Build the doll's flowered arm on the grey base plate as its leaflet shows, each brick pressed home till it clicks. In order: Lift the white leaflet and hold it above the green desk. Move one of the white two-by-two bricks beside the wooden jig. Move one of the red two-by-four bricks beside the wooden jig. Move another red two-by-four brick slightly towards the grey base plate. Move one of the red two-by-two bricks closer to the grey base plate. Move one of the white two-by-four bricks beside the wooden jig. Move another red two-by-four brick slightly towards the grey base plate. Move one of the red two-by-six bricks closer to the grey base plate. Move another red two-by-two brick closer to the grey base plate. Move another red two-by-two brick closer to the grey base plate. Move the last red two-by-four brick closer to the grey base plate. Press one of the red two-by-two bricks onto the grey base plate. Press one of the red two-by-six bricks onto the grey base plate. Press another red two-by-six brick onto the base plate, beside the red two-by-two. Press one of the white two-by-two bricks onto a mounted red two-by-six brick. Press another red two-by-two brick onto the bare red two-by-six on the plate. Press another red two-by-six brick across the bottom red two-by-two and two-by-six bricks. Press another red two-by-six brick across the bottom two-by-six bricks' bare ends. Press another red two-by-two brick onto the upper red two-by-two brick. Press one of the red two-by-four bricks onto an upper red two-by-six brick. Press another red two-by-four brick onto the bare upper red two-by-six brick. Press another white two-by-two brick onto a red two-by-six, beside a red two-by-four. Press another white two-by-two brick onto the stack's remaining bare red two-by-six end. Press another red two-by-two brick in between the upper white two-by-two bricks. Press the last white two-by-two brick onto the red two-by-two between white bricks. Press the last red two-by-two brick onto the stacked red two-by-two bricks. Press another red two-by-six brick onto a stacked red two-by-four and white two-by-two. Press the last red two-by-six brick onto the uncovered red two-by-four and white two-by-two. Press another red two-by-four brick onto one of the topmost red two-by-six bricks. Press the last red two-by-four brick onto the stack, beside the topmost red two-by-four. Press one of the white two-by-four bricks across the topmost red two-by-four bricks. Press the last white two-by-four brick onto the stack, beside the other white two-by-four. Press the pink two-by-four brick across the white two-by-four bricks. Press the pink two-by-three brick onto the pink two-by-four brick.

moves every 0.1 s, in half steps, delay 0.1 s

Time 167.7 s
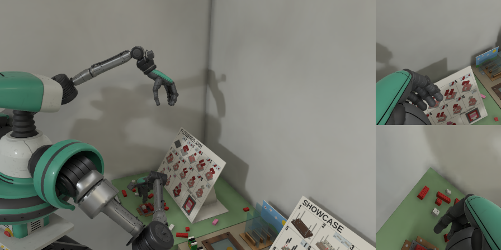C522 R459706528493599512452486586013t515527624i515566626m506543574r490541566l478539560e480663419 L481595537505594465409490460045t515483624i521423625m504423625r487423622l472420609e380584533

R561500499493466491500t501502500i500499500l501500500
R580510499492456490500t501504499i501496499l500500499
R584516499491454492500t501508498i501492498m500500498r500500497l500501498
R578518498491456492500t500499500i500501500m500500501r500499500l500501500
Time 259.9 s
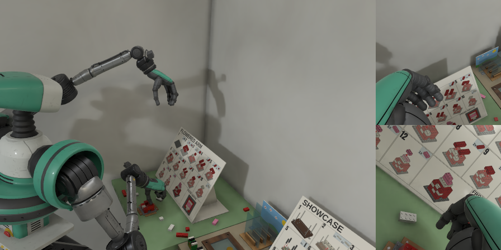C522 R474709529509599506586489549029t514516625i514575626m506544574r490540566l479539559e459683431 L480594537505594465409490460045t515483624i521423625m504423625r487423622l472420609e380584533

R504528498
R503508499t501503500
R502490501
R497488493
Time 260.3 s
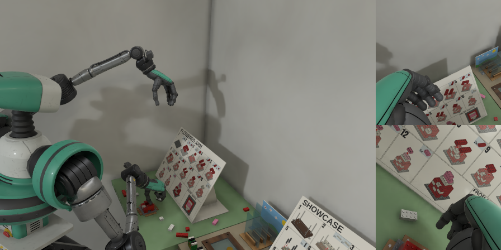C522 R474709529508600505586491550027t515518624i514575626m506544574r490540566l479539559e459683431 L481595538505593465409490460045t515483624i521423625m504423625r487423622l472420609e380584533

R493494484
R495518485t500500501
R500534493
R502530497
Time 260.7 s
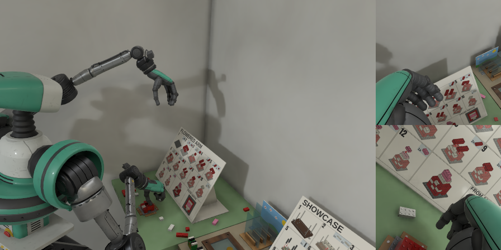C522 R473709527509599506586489549024t515521624i514575626m506544574r490540566l479539559e458683429 L480594537505594465409490460045t515483624i521423625m504423625r487423622l472420609e380584533

R503528499t499497501
R502508501
R500488500t499495501
R502474501t499494501e510496506
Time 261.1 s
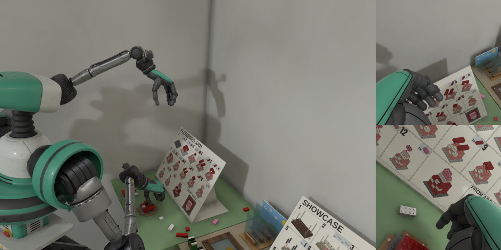C522 R473708526508600505586491550025t515520625i514575626m506544574r490540566l479539559e458684429 L481595538505593465409490460045t515483624i521423625m504423625r487423622l472420609e380584533

R501468498
R499478497t500500499
hold
Rt500502500
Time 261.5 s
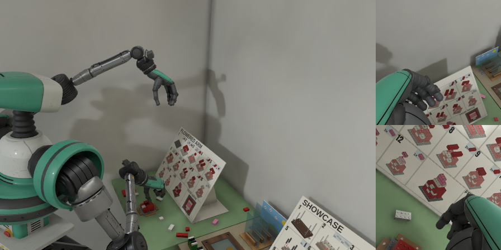C522 R473704526509599505586489549027t515518624i514575626m506544574r490540566l479539559e460683430 L481594537505594465409490460045t515483624i521423625m504423625r487423622l472420609e380584533

Rt500501500
hold
hold
R507502481499500502500t500505500i500494500
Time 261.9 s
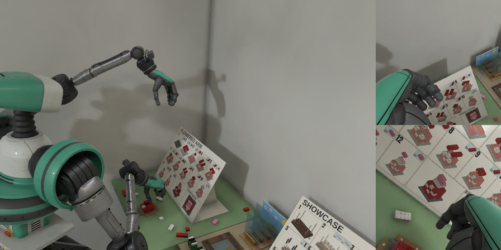C522 R473704526509599505586489549026t515519624i514575626m506544574r490540566l479539559e460683430 L481595537505594465409490460045t515483624i521423625m504423625r487423622l472420609e380584533

R517506461497502505500t500510500
R529518440496504507500t500504500i500494500
R533528429495506509500t500504500i500494500
R527528439495506509500t500503499i501495499
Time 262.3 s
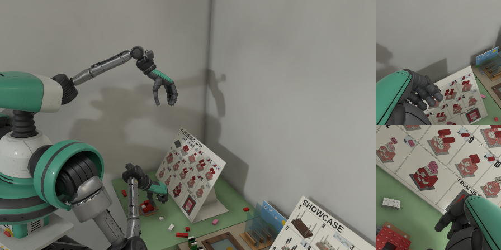C522 R478708515505600502588495547016t515525624i515569626m506544574r490540566l479539559e461680419 L481595537505593465409490460045t515483624i521423625m504423625r487423622l472420609e380584533

R518524459496504507500t502517496i503483495m500500498r500500498l500500499
R509514482t500502500i500498500m500499500r500499500l500499500
Rt501509497i501490497m500500499r500500499l500500499
Rt499493502i498507502m500500501r500500501l500500501
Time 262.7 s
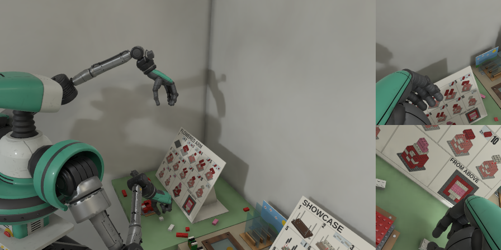C522 R480711510501600501589498546002t516534623i516559624m506543574r490540565l479539559e461679413 L481595537505593465409490460045t515483624i521423625m504423625r487423622l472420609e380584533

R500500500
R500502500
R497512501500498500500
R495524501500496500500
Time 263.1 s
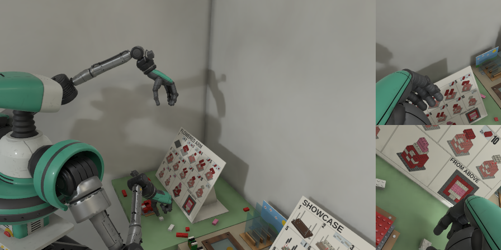C522 R480712510502600501589498546010t515529624i515564625m506544574r490540566l479539560e461679413 L481594537505594465409490460045t515483624i521423625m504423625r487423622l472420609e380584533

R495528501
R497526501e501496494
R500518500e503496495
R503508499
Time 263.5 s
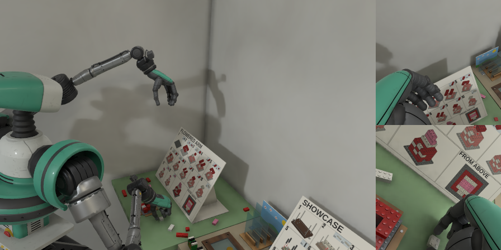C522 R480717510502600501588498548011t515529624i515564625m506544574r490540566l479539560e461678412 L481594537505594465409490460045t515483624i521423625m504423625r487423622l472420609e380584533

R500504500
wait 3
R500502500500502500500t500506500i500496500
R501502498500504500500
R501504498500504500500i500496500
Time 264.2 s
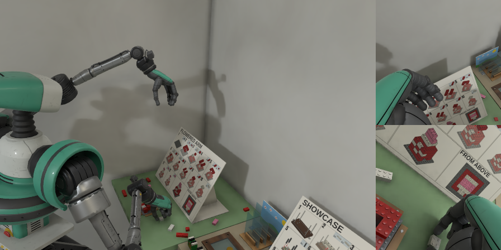C522 R480717510501600501588498547008t515530625i515563625m506544574r490540566l479539560e460679413 L481594537505594465409490460045t515483624i521423625m504423625r487423622l472420609e380584533

Rt500505500i500496500
Rt500503499i500498499
Rt501507498i501494498m500500498r500500498l500500498
Rt501512496i502490496m500500497r500500497
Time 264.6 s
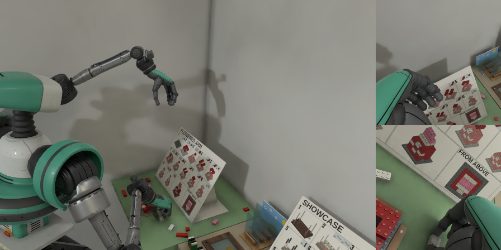C522 R480717510501600501589499546005t515532625i515561625m506544574r490540566l479539560e460679413 L481594537505594465409490460045t515483624i521423625m504423625r487423622l472420609e380584533

Rm500500497r500500497l501500497
Ri501490497m500500497r500500497
Rm500500497r500500497l501501497
R500500500m500500497r500500497
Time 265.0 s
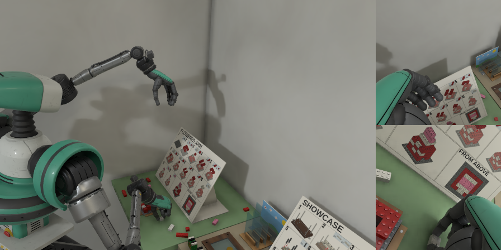C522 R480717510501600501589499546003t515534624i516560625m507544570r490540562l479539556e460679413 L481594537505594465409490460045t515483624i521423625m504423625r487423622l472420609e380584533

R500486500500494500500m500500497r500500497l500500498
R499470502500484500500m500500497r500500497l500500498
R494460506501464498500
R485460510501448498500m500500497r500501498l500501498
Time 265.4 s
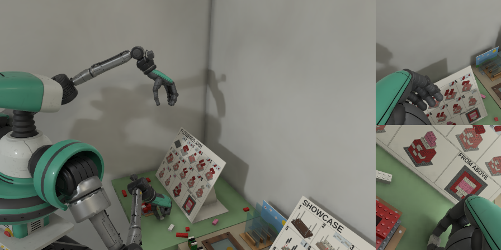C522 R480713510501600501585499553003t515534624i516560625m507544567r490540559l479540553e463676411 L481595538505593465409490460045t515483624i521423625m504423625r487423622l472420609e380584533

R477466514501442498500
R472474520500440500500
R467482524502440501500t502511497m500501498r499501499l500501499
R464490525502440501500
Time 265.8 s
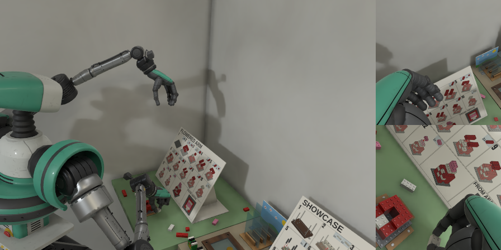C522 R475707514501600501555498583003t515534624i516560625m507544564r490541557l479541552e471669408 L481594537505594465409490460045t515483624i521423625m504423625r487423622l472420609e380584533

R463494527502440501500
R465496528502440501500r500502499
R465498528502440501500
R465500528502440501500
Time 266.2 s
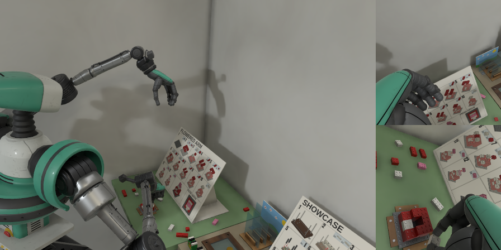C522 R467706519501600501514499599004t515534624i516560625m507545563r490543556l478542551e477664412 L481595537505594465409490460045t515483624i521423625m504423625r487423622l472420609e380584533

R463502527503440499500
R464502525503440499500
R468508523500444500500
R474510520500452500500
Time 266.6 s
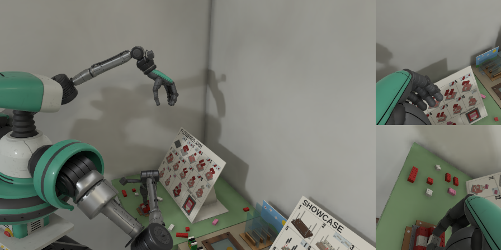C522 R460707525500600502471498596004t515534624i516560625m507545563r490543556l478542551e480664420 L481595537505594465409490460045t515483624i521423625m504423625r487423622l472420609e380584533

R484508511502470501500
hold
hold
hold
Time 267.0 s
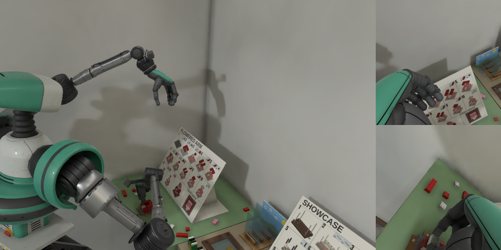C522 R457708527500600502454498589004t515534624i516560625m507545563r490543556l478542551e480664423 L481595538505594465409490460045t515483624i521423625m504423625r487423622l472420609e380584533

R500504504499498502500
R499510506
R500514504498498499500
R501514503
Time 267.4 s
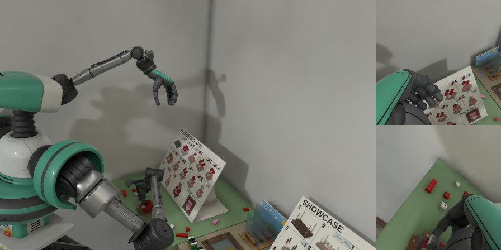C522 R457710527499600501453498588004t515534624i516560625m507545563r490543556l478542551e480665424 L481595537505594465409490460045t515483624i521423625m504423625r487423622l472420609e380584533

R503510502500500500500
R503506502
hold
R502504501
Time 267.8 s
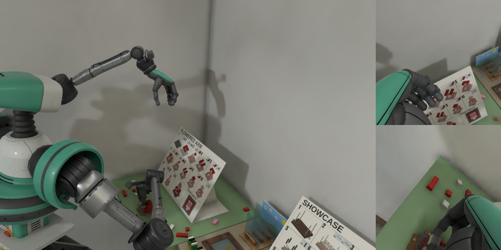C522 R458712528499600501453499588004t516534624i516560625m507545563r490543556l478542551e479666424 L481594537505594465409490460045t515483624i521423625m504423625r487423622l472420609e380584533

R504504498
R503504495
R504504493
R504504493
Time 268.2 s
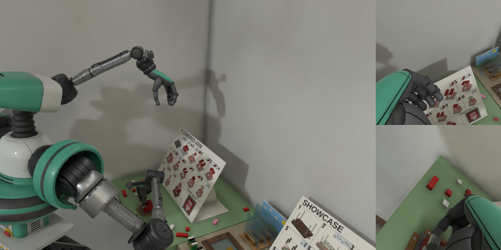C522 R458712527499600501453498588003t516535624i516560625m507545563r490543556l478542551e480665424 L481595537505593465409490460045t515483624i521423625m504423625r487423622l472420609e380584533

hold
R503502495
hold
Rt500509497
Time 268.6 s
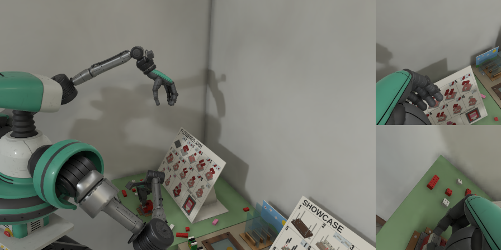C522 R458712527499600501453498588003t515535624i515561625m507545563r490543556l478542551e480665423 L481595538505593465409490460045t515483624i521423625m504423625r487423622l472420609e380584533

R501502498t500506498i502491497
R500502500t500502499i500497499
R499502502t500499500i500501500
R499500502t500499500
R499498502t501499500i500502500
R499496502t500498500i499503500
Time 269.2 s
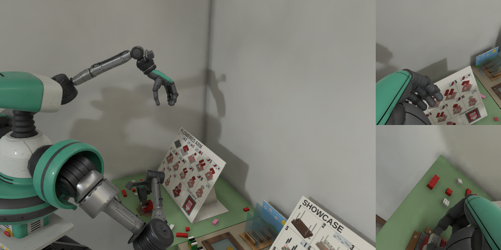C522 R458712527499600501453499588005t515534624i515563625m507545563r490543556l478542551e480665424 L481595537505594465409490460045t515483624i521423625m504423625r487423622l472420609e380584533

R499490502t500494500i500505500m500500502r500499501l500499501
R498478499t500493500i500503500m500501504r500500503l500500503
R500470500t500495500m500500505r500499504l500499503
R496472511507500504500m500498507r500497504l501497504
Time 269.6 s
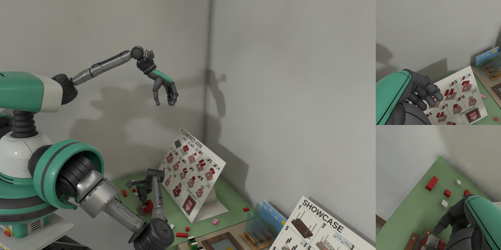C522 R458710527499600501453499588013t516529624i515567625m507545565r490542557l478541552e480665424 L481595537505593465409490460045t515483624i521423625m504423625r487423622l472420609e380584533

R490476520514500508500r500498505l501498505
R490484520515500509500m499500503r500500504l500500503
R493490515515500507500m499500502r500500504l500501503
Rm500500502r500500502l500500502
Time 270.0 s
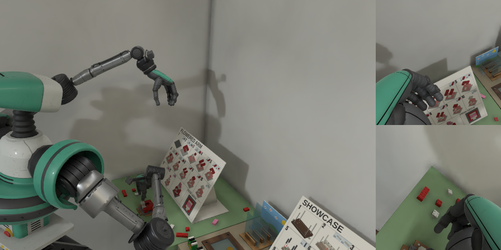C522 R456705531494599510453488588014t515527624i515567625m506544571r490541564l478539558e480665423 L481595537505593465409490460045t515483624i521423625m504423625r487423622l472420609e380584533

R499498502503500502500m500500502r500500502
Rm500500502r500500501
hold
hold
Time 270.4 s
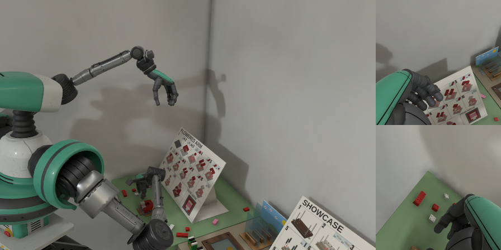C522 R456704532493599513454485587014t515527624i515567625m506543574r490540566l478539560e479665423 L481595537505593465409490460045t515483624i521423625m504423625r487423622l472420609e380584533

R499512497
R499522495
R498528496
R498526499
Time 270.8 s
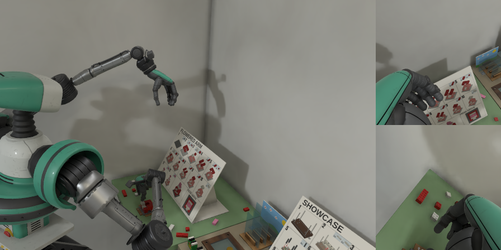C522 R456708531493599513454485587014t515527624i515567625m506543574r490540566l478539560e479666422 L481595537505594465409490460045t515483624i521423625m504423625r487423622l472420609e380584533

R497524501
R497530501t499500501
R496530502500500500500t498499501
R497526501
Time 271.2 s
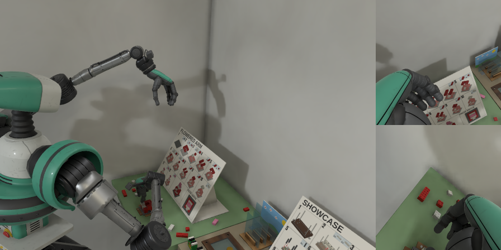C522 R456709531494599513454485587012t516528623i515567625m506543574r490540566l478539560e478666422 L480594536505594465409490460045t515483624i521423625m504423625r487423622l472420609e380584533

R499508502t498498502
R501492503
R500490507t499496502
R497496510t499498500
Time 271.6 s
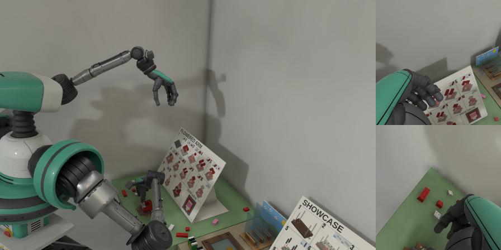C522 R456708532493599512454486587014t514526625i515567625m506543574r490540566l478539560e479666423 L481595538505593465409490460045t515483624i521423625m504423625r487423622l472420609e380584533

R496514507t501500499
R495528504
R497526501
R498522499t501502500
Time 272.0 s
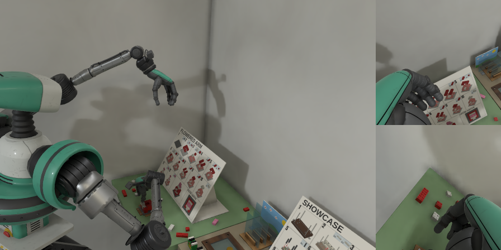C522 R455709533494599513454485587014t514526624i515567625m506543574r490540566l478539560e478667424 L481594536505594465409490460045t515483624i521423625m504423625r487423622l472420609e380584533

R500504500
R500488500
R500486496t502500501
R502496489
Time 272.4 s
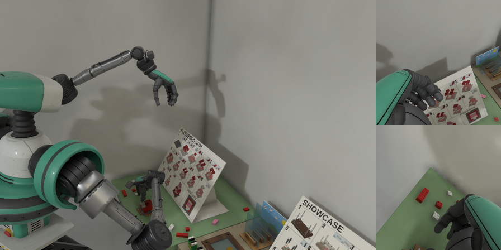C522 R456708533493599513454486587013t515527624i515567625m506543574r490540566l478539560e479666423 L481595538505593465409490460045t515483624i521423625m504423625r487423622l472420609e380584533

R501518491
R498530499
R497530501t499499500
R497526501
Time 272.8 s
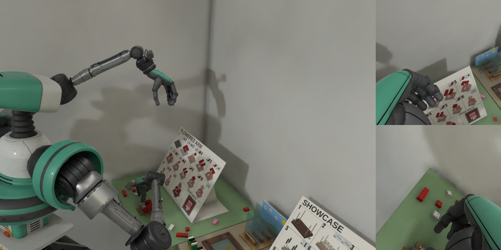C522 R456709531494599514454485587012t515529624i515567625m506543574r490540566l478539560e478666422 L481594536505594465409490460045t515483624i521423625m504423625r487423622l472420609e380584533

R499508502
R500490500t500497501
R501476503t500496501
R499470502t500498500
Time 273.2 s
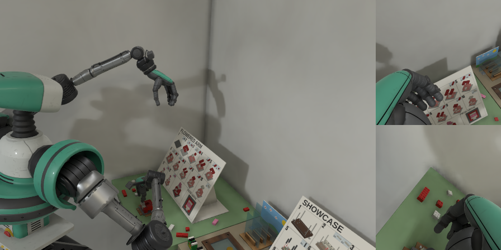C522 R456707532493599513454486587014t515526624i515567625m506543574r490540566l478539560e479666423 L481595538505593465409490460045t515483624i521423625m504423625r487423622l472420609e380584533

R500480500t499500500
R500492500t500501500
hold
hold
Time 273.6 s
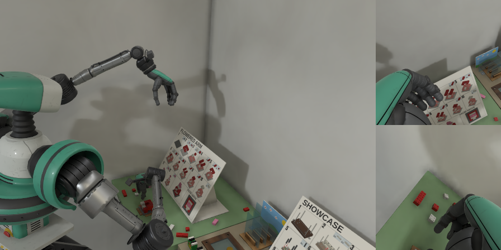C522 R456704532493599513454485587014t515526624i515567625m506543574r490540566l478539560e479665423 L481594537505594465409490460045t515483624i521423625m504423625r487423622l472420609e380584533

R493498515497502501500t500502500i500498500
R485498528494504499500t501507498i501493498m500500499r500500499
R476508548491506495500t500502500i500498500m500501500r500499500
R470518561490508494500t501507498i501494498m500500499r500500499l501500499
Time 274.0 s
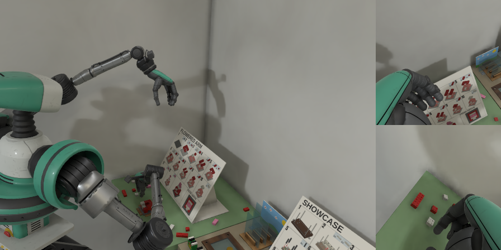C522 R453705537495599509456489589007t515531624i516563624m506543574r490540566l478539560e478668430 L481594537505594465409490460045t515483624i521423625m504423625r487423622l472420609e380584533

R468524565490510494500t501513496i502488496m500500497r500500497l501500497
R472524558490510494500t500498501i499502501m500500501r500500501l501500500
R480520541493506496500t499493502l500500501
R486516527497504498500m500500502r500500502
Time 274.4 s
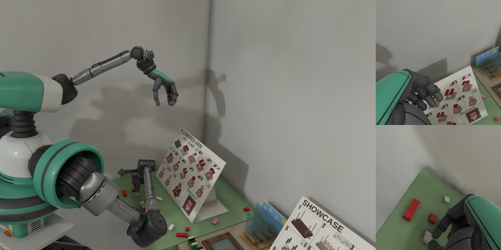C522 R448710549499600502461498592005t515533624i516562625m506544574r490540566l479539559e473672445 L481595538505594465409490460045t515483624i521423625m504423625r487423622l472420609e380584533

R493510512
hold
hold
hold
R502512501498502499500
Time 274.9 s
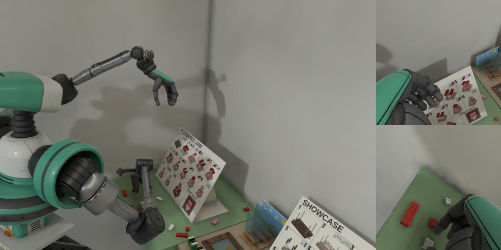C522 R447711551499600502462498592010t515529624i515564626m506544574r490540566l479539559e472673447 L481595537505594465409490460045t515483624i521423625m504423625r487423622l472420609e380584533

R502526504498504499500
R502530504
R502524501
R500516500
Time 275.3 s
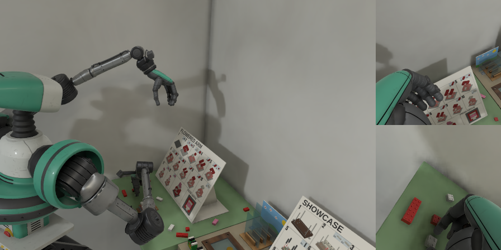C522 R448716551500600501464499593010t515529624i515564626m506544574r490540566l479539559e470674447 L481595537505593465409490460045t515483624i521423625m504423625r487423622l472420609e380584533

R498510499
hold
hold
hold
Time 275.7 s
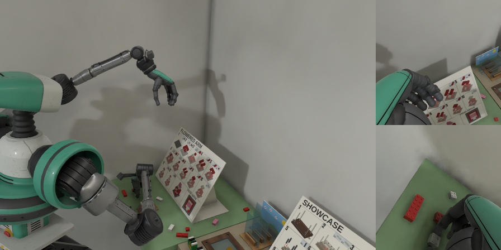C522 R448718551500600501464499593010t515529624i515564626m506544574r490540566l479539559e470674447 L481595537505594465409490460045t515483624i521423625m504423625r487423622l472420609e380584533

hold
R499504502t500502500i500496500
R498504503500498500500t500505500i500494500
Ri500494500
R499504502t500506500i501494500
Rt500502499i500497499
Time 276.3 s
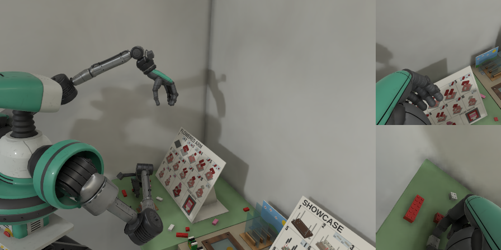C522 R447718551500600501463499593006t515531625i516560626m506544574r490540566l479539559e470674447 L481594537505594465409490460045t515483624i521423625m504423625r487423622l472420609e380584533

Rt501506498i501494498m500500499r500500499
Rt502511496i502490496m500500497r500500497l500500497
Rt502514496i502489496l501500497
Rt501512497m500500497r500500497
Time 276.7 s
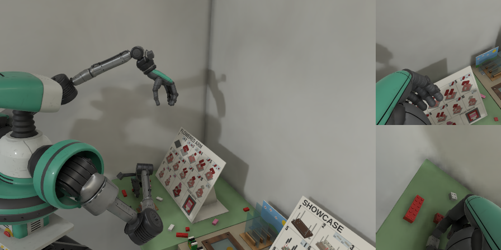C522 R447718552500600501463499593004t515531624i516557625m506544572r490540564l479539558e470674447 L481595537505594465409490460045t515483624i521423625m504423625r487423622l472420609e380584533

Rm500500497r500500497l501501498
R500500500m500500497r500500497l500500498
R500486500m500500497r500500497l500500498
R503466495500498500500t502512497m500500497r500500497l500500498
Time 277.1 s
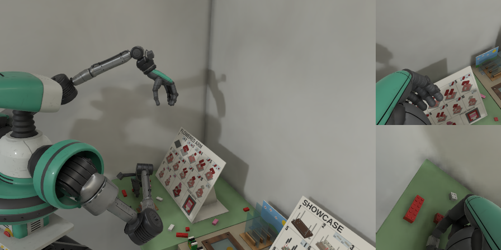C522 R447718552500600501463499593004t515531624i516557625m506544569r490540561l479540555e470674447 L481595537505594465409490460045t515483624i521423625m504423625r487423622l472420609e380584533

R513448471502496501500
R523444442502494501500m500500497r500501498l500501498
R538462413500492500500
R545482399500492500500
